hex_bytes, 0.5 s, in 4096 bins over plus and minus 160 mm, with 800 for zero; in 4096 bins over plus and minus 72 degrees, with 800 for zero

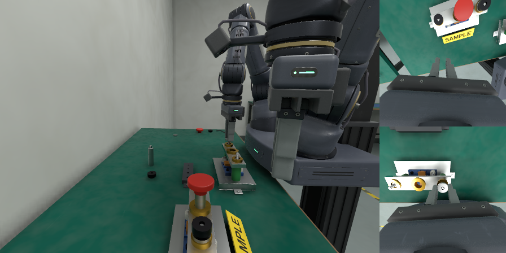R 149 192 646, 0 100 0, -6 0 100, 25. L 115 97 207, 0 100 0, 37 0 93, 15. Base. Camera 314, 0 23 97, 100 -1 0

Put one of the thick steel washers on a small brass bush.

8077FF896800800800FEF800800800800800800DDA800800800
